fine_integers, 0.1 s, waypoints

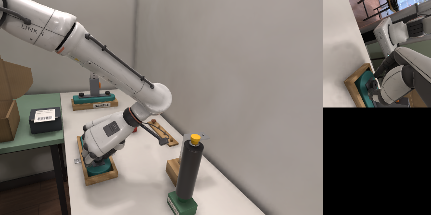R 484 -29 60, 0 52 -85, -100 1 0, 16, tips 20 33 177, 23 93 180, 9 47 117, -14 60 80, -30 59 73. Base. Camera 252 -506 494, 68 61 -40, 70 -71 10
48352,-2885,6015,-19016,19200,5366,1605,2043,3273,17674,2282,9283,18029,863,4735,11712,-1401,6043,8027,-2974,5907,7259,0,0,0

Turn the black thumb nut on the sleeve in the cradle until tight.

48773,-2400,6042,-19124,19137,5334,1645,1983,3028,17673,2241,9134,17975,852,4747,11733,-1486,6034,8013,-2943,5917,7293,-5,24,-3
